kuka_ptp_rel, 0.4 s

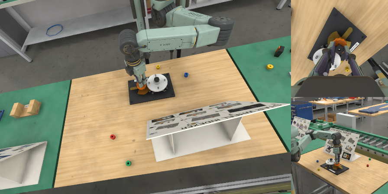R joints -32 100 75 120 73 98 144, 573 -195 91, -1 0 -100, -81 -58 1, 25. Torso joints 606. Base. Camera 1009 -138 674, -50 -6 -86, 13 98 -14

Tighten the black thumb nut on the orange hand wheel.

PTP_REL {A1 0.60, A2 -1.48, A3 -0.83, A4 0.06, A5 0.94, A6 1.73, A7 15.06}
GRIP(20.5)
